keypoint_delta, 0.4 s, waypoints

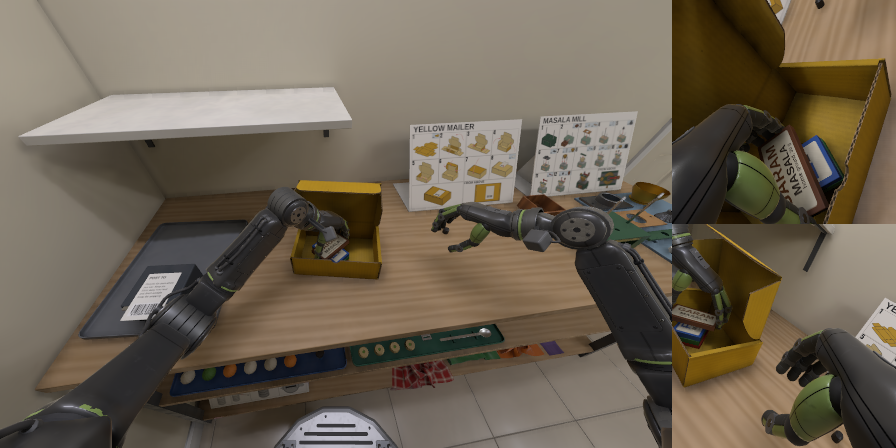R 262 391 371, -39 91 16, -46 -34 82, 42, tips 15 18 124, 22 75 125, 4 76 125, -12 75 122, -27 78 109. L -11 481 425, 2 100 0, -69 1 -72, 95, tips 15 10 123, 21 -99 125, 4 -100 125, -13 -100 122, -27 -95 107. Base. Head 0 43. Camera 541, 0 68 73, 100 0 0

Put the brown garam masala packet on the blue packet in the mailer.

R500500500498498504502501496t500501500i500500500m500500500r500500500l499500500 L498500500511500510491500489t500484503i499510501m500503500r501502500l499498499 B500500500
